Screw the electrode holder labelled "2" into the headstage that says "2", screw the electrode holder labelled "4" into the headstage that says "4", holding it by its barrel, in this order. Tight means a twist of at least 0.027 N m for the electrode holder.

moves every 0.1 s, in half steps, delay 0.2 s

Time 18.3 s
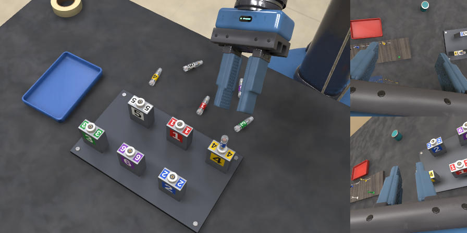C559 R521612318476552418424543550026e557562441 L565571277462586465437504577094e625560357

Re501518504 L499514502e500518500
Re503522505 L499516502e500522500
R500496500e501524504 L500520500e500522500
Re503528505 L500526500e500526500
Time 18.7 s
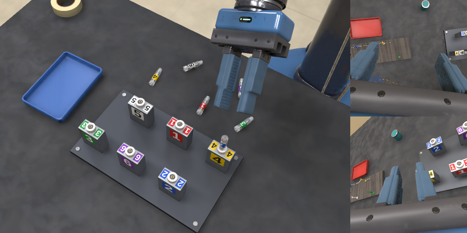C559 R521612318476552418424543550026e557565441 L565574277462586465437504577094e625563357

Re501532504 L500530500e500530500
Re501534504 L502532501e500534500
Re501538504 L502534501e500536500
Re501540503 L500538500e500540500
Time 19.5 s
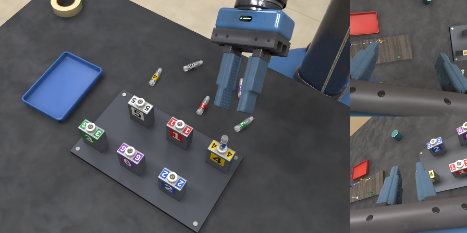C559 R521612318476552418424543550026e558581443 L565589277462586465437504577094e625578357

Re499540497 L500542500e501540503
Re499540496 L500542500e501540503
Re499540496 L499542502e500540500
Re497540495 L499540502e500540500
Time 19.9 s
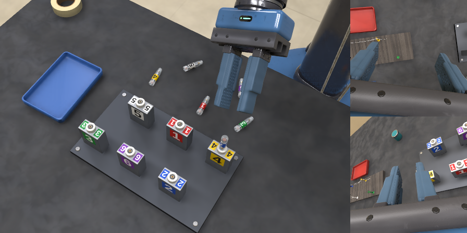C559 R521612318476552418424543550026e557590442 L565599277462586465437504577094e625587357

Re498540493 L502538501e500540500
Re498540493 L502534501e499540497
Re499540491 L500532500e497540497
R500500500e499534491 L500528500e499534497
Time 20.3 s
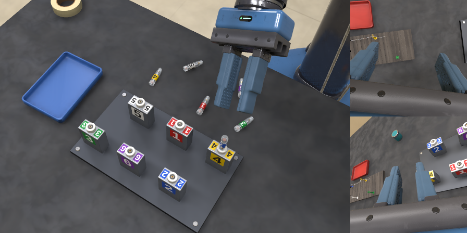C559 R521612318476552418424543550026e557599441 L565608277462586465437504577094e625596357

Re498526493 L500524500e498526499
Re498520493 L500520500e500520500
R500500500e499516496 L500518500e500518500
Re499512497 L500512500e500514500
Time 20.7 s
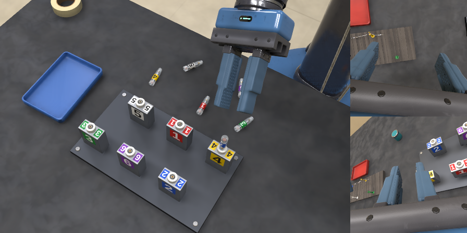C559 R521612318476552418424543550026e556605439 L565614277462586465437504577094e625603357

L500508500e500508500
hold
hold
hold
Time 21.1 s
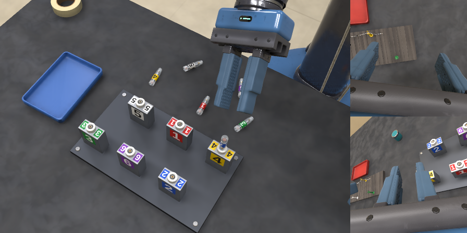C559 R521612318476552418424543550026e556607439 L565616277462586465437504577094e625605357

R500502500504506495500
R499504497507512490500
R495506494510518486500
R495506494515524484500
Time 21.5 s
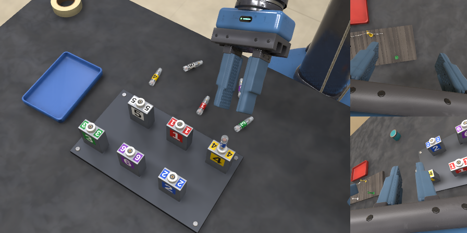C559 R521612318474555421428544554026e556606437 L565616277462586465437504577094e625605357

R495508494517526480500
R495506494517526480500
R495506494517526480500
R497506495517526480500
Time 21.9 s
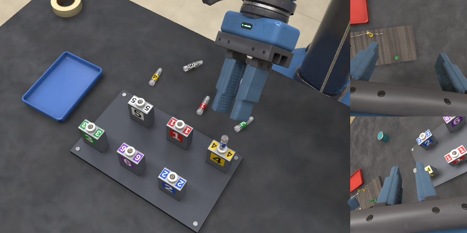C559 R520614317469568433447546571026e554604428 L565616277462586465437504577094e625605357

R497506495517526480500
R497506495517526480500
R497506495517528480500
R499506496517528480500
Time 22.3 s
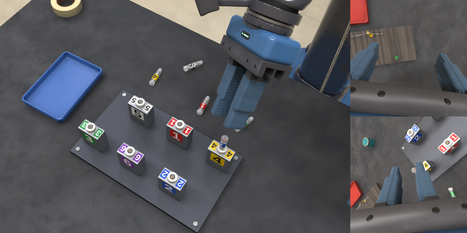C559 R519615315469580449470543585026e552601417 L565616277462586465437504577094e625605357

R499506496517526480500
R499506496517526480500
R499506497517526478500
R499508497517526478500
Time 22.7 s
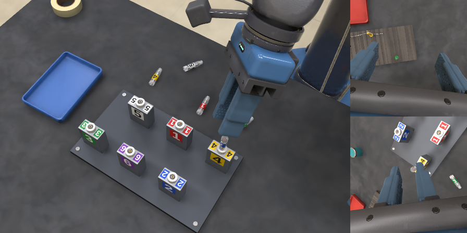C559 R519617314473590466495534594026e550595406 L565616277462586465437504577094e625605357

R501510496517526480500
R501510496517526480500
R501512498516526482500
R503516499514524481500
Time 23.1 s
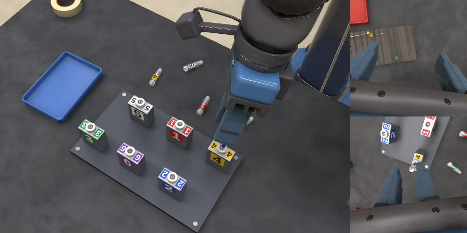C559 R519619313483597482519521596026e547589397 L565616277462586465437504577094e625605357

R503520499511518485500
R502520501510514488496
R501524503509514490500
R503530503507514490500
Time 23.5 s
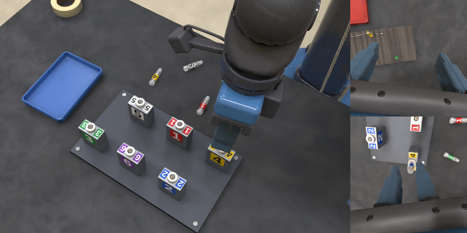C559 R519623313493600494535508593026e544584392 L565617277462586465437504577094e625605357

R503528503507512492500
R501524503506508494500
R502514501503506497500
R502504501501502498500
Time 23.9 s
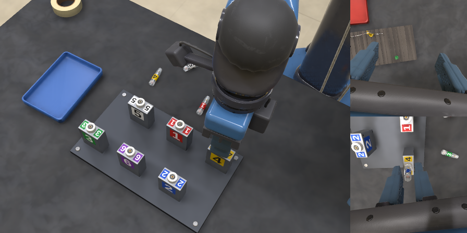C559 R520630314499600500543500590022e542582390 L565616277462586465437504577094e625605357

hold
hold
hold
hold
R498500499
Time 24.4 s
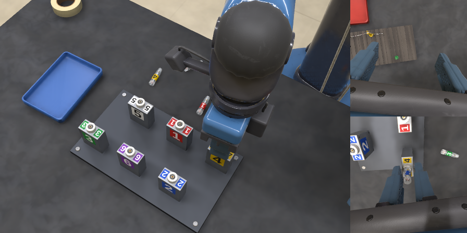C559 R520630314500600500544500590022e542582390 L565616277462586465437504577094e625605357

R498498499500500500485
hold
hold
R500500500
hold
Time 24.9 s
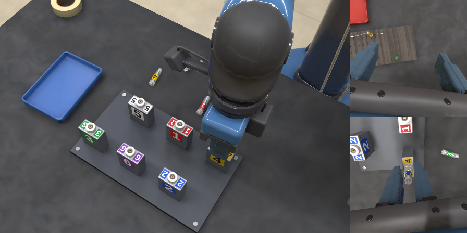C559 R520630314500600500544500590022e542582390 L565616277462586465437504577094e625605357

hold
R500500500500494500500
R500500500500458500500
R500500500500420500497
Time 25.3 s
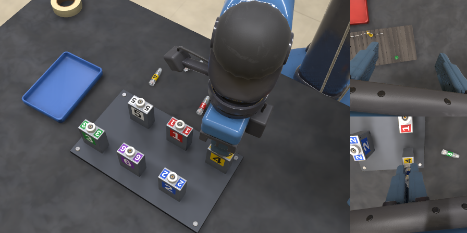C559 R520630314500600500543500590009e542582389 L565616277462586465437504577094e625605357

R500500500500404500500
R502500501500400500500
R502500501500400500500
R502500501500400500500
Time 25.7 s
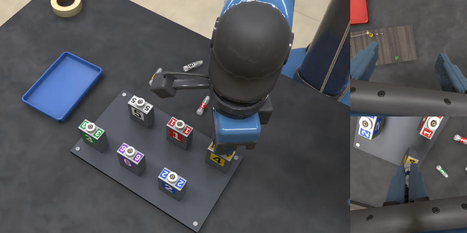C559 R519630313500600500477500597009e542582389 L565617277462586465437504577094e625605357

R502500501500400500500
R499500502500406500500
R499500502500442500500
hold
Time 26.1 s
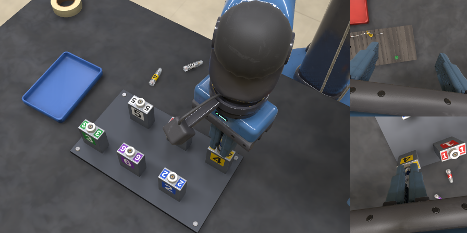C559 R520630313500600500417500555009e542582390 L565617277462586465437504577094e625605357

R501500503501498498500
hold
hold
R501500503500500500509
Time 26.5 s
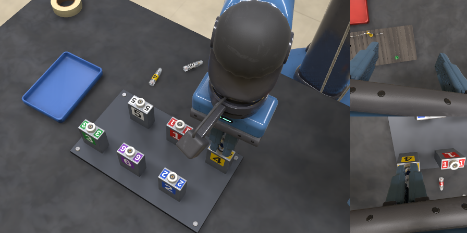C559 R520630313500600500412500548009e542582390 L565617277462586465437504577094e625605357

hold
hold
hold
R500498500500508500500
R499498497500548500500
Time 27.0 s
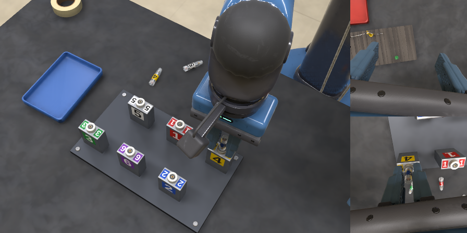C559 R520630314500600500412500548018e542582390 L565616277462586465437504577094e625605357

R501498498500588500500
R500500500500604500500
R499500502500608500500
R499500502500608500500
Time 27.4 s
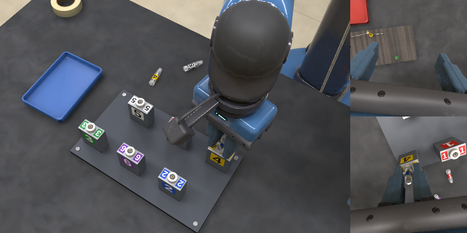C559 R520630313500600500442500581018e542582390 L565617277462586465437504577094e625605357

R500498500500608500500
R500498500500608500500
R500500500500610500500
R500500500500610500500
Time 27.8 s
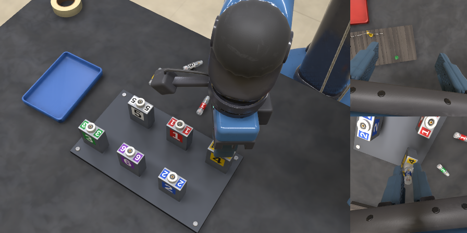C559 R520630314500600500521500598018e542582390 L565616277462586465437504577094e625605357

R502500501500608500500
R502498501500608500500
R500500500501608498500
R500500500500608500500
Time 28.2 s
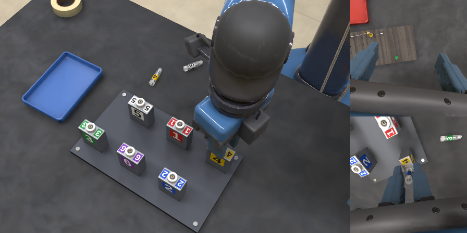C559 R520630314500600500586500550018e542582390 L565616277462586465437504577094e625605357

R500500500500608500500
R500498500500608500500
R500498500500610500500
R500500500500608500500
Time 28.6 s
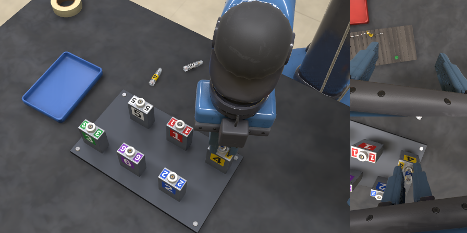C559 R520630313500600500596500470018e542582389 L565617277462586465437504577094e625605357

R500500500498608499500
R499498502498608499500
R499498502500608500500
R500500500500610500500
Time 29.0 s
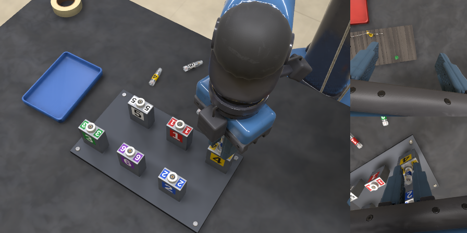C559 R520630313500600500542500409018e542582390 L565617277462586465437504577094e625605357

R500500500500608500500
R502500501500608500500
R500500500500608500500
R500500500500608500500
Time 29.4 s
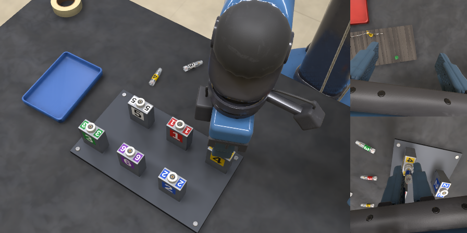C559 R520630314500600500462500408018e542582390 L565617277462586465437504577094e625605357

R500498500500610500500
R500498500500610500500
R500500500500600500500
R500500500500562500500
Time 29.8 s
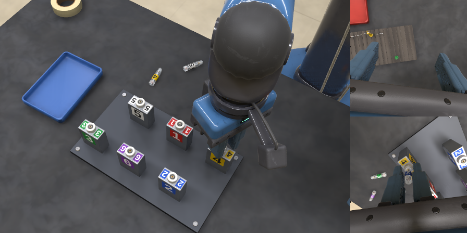C559 R520630313500600500406500467018e542582389 L565616277462586465437504577094e625605357

hold
hold
R500498500500500500489
hold
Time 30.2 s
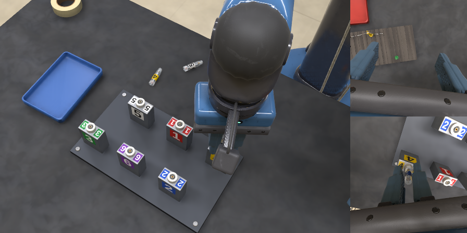C559 R520630313500600500400500504018e542581389 L565617277462586465437504577094e625605357

hold
hold
hold
R499500502
R499500502498492499500
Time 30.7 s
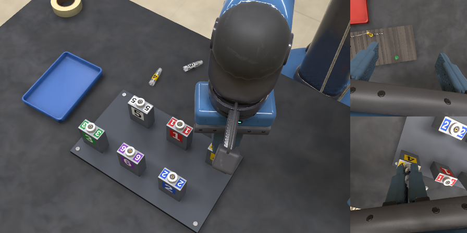C559 R520630313500600500400500504009e542581389 L565616277462586465437504577094e625605357

R499500502500454500497
R499500502500414500500
R499500502500396500500
R499500502500392500500
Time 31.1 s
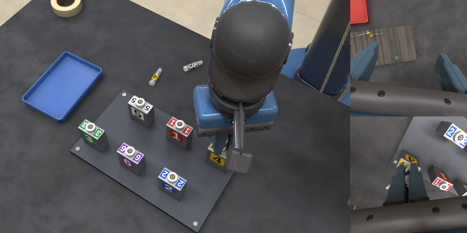C559 R520630313500600500405500470009e542582389 L565617277462586465437504577094e625605357

R499500502500392500500
R499500502500392500500
R499500502500390500500
R499500502500390500500
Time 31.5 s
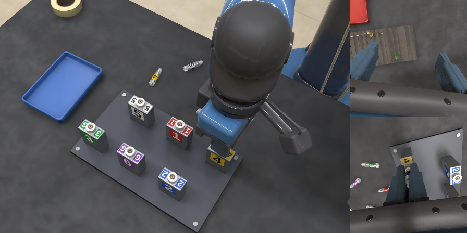C559 R520630313500600500457500409009e542582390 L565617277462586465437504577094e625605357

R500500500500392500500
R500500500500392500500
R500500500500392500500
R500500500500392500500
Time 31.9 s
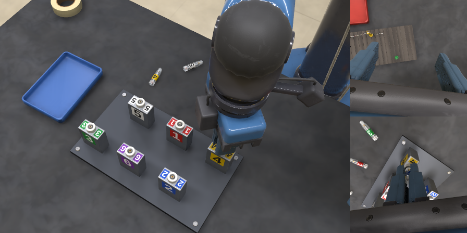C559 R520630313500600500539500408009e542582390 L565616277462586465437504577094e625605357

R500500500500392500500
R500500500500392500500
R500500500500390500500
R500500500500390500500
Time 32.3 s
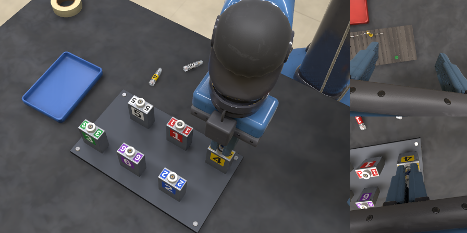C559 R520630314500600500594500466009e542582390 L565616277462586465437504577094e625605357

R500500500500392500500
R500500500500392500500
R500500500500392500500
R500500500500392500500
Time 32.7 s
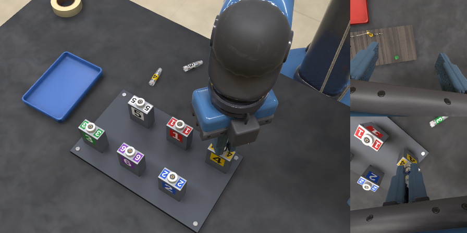C559 R520630314500600500588500547009e542582390 L565616277462586465437504577094e625605357

R500500500500392500500
R500500500499392502500
R500500500499390502500
R500500500500392500500
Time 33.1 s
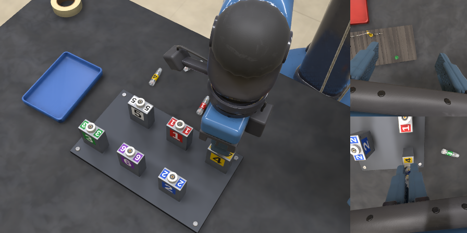C559 R520630313500600500525500597009e542582390 L565616277462586465437504577094e625605357

R500500500500392500500
R500500500500390500500
R500500500500392500500
R500500500500400500500
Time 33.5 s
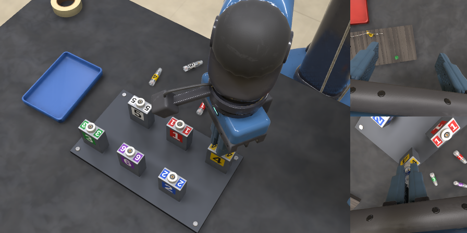C559 R520630313500600500445500583009e542582389 L565616277462586465437504577094e625605357

R500500500500438500500
R499500502500478500500
hold
hold
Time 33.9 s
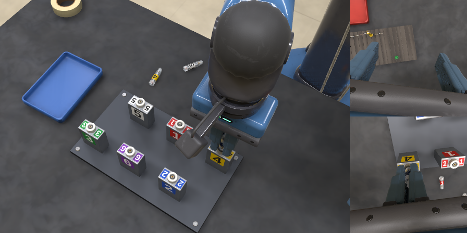C559 R520630313500600500412500548009e542581389 L565617277462586465437504577094e625605357

R499500502500500500509
hold
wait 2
R500498500
hold
